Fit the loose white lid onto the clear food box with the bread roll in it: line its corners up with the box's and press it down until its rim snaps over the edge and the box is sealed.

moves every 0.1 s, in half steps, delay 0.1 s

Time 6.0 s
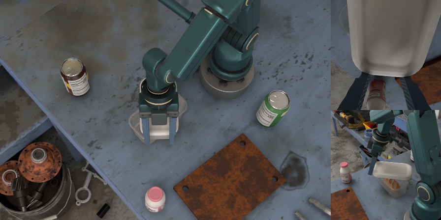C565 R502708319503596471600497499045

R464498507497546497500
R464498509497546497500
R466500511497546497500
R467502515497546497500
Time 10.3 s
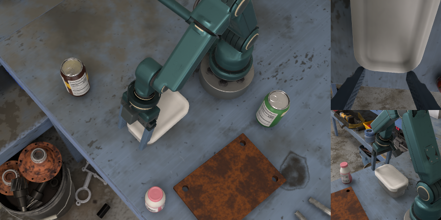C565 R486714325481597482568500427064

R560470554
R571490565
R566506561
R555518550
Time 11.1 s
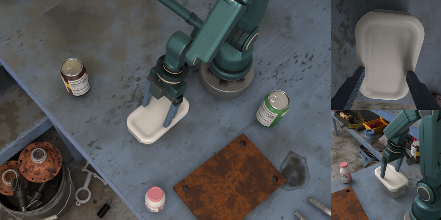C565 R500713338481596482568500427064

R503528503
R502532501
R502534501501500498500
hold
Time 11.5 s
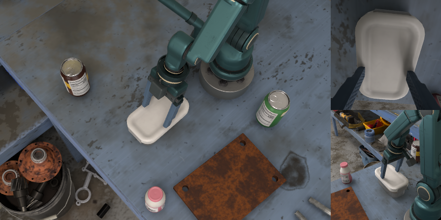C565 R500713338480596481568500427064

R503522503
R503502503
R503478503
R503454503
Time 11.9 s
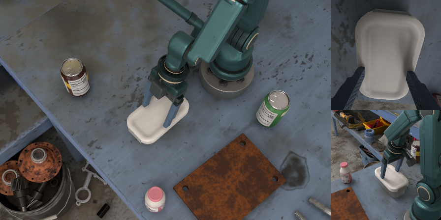C565 R500713338480596481568500427064

R503426503500500500515
R505408507
R508406509
R510418510
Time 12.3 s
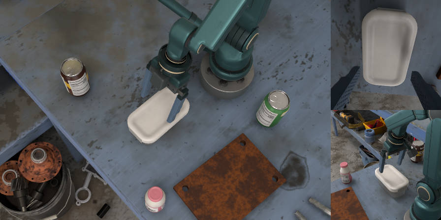C565 R501701339481596482568500427079

R509442508
R506466505
hold
hold
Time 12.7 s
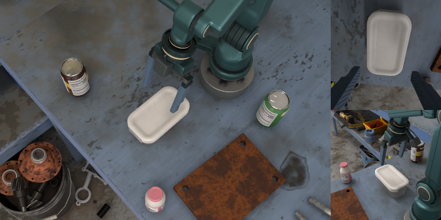C565 R502692340481596482568500427079

hold
hold
hold
hold
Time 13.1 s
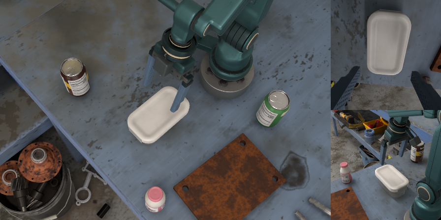C565 R503692340481596482568500427079

hold
hold
hold
hold
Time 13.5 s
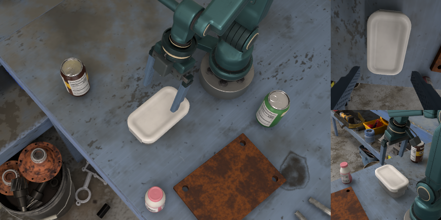C565 R503692340481596482568500427079

done
